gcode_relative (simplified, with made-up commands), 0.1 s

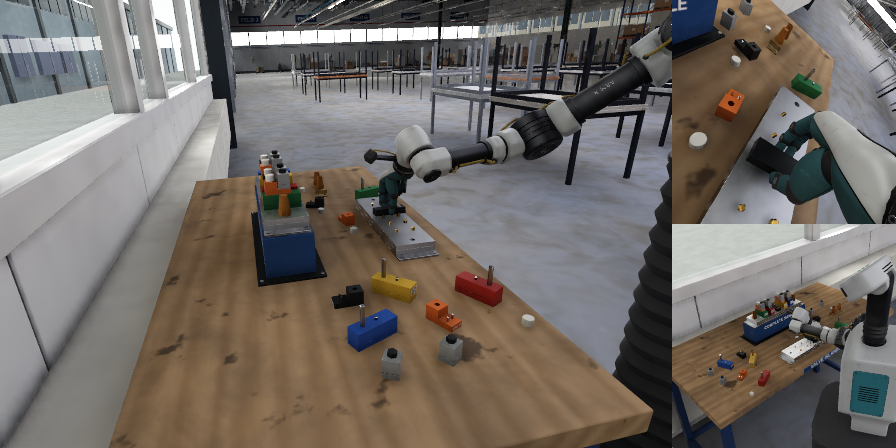R 329 -701 935, 1 -3 -100, -48 -87 2, 24, tips 15 28 124, 23 67 125, 6 67 125, -10 43 56, -22 42 51. Base. Camera 1155 8 1327, -62 -69 -37, -74 67 -4

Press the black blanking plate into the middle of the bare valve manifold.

G91 G1 X0.0 Y-1.0 Z3.0 A0.0 B0.0 C0.0 S8.9
